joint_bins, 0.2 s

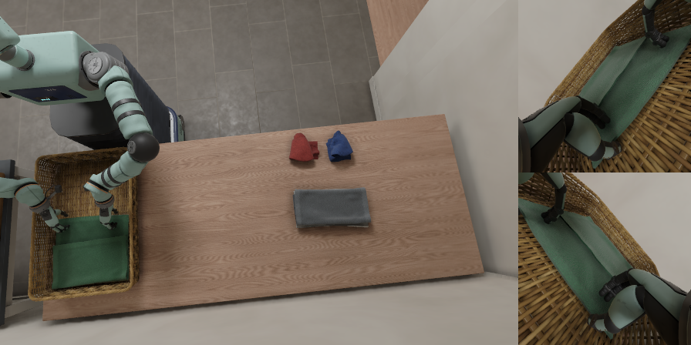R joints 107 45 -121 108 49 -55 128, 538 -99 28, 6 1 -100, 99 14 6, 33, tips 12 17 104, 18 62 105, 3 62 105. L joints 96 49 -106 107 51 -61 115, 544 96 24, 7 -1 -100, -98 18 -7, 33, tips 12 -17 104, 18 -62 105, 4 -62 105. Torso joints 211. Base. Camera 643 700 1186, -20 0 -98, 9 100 -1

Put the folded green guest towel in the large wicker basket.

127 128 128 127 127 128 128 102 128 128 128 128 128 128 128 128 128 127 128 128 128 127 128 128 103 128 128 128 128 128 128 128 128 128 128 128 128 128
